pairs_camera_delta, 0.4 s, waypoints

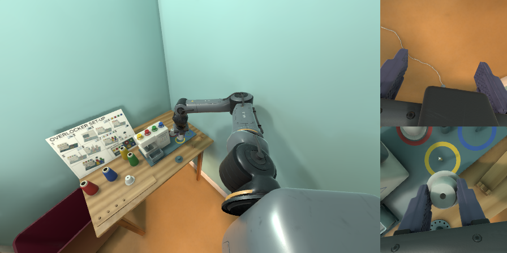R -68 50 904, -8 45 89, 97 -16 17, 36. L -302 609 510, 0 72 69, 7 -69 72, 94. Base. Head -86 44. Camera 802, 0 -72 -69

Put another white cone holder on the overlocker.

R: position x=+53 y=-64 z=+88 rotation rx=+0.5 ry=+0.0 rz=+0.0 grip=-36 | L: position x=+0 y=+0 z=+0 | base forward=+0 left=+0 turn_left=+0.0
